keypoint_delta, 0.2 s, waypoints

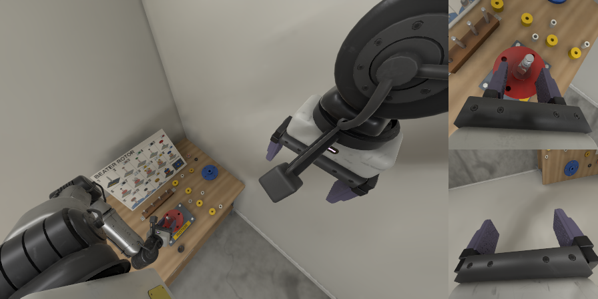R 126 218 110, 0 100 0, -74 0 67, 94. L -275 830 117, 17 64 75, 98 0 -22, 49. Base. Camera 960, 0 83 55, 100 0 0

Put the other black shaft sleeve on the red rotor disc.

R500500500 L498481465500499500500499500 B500500500
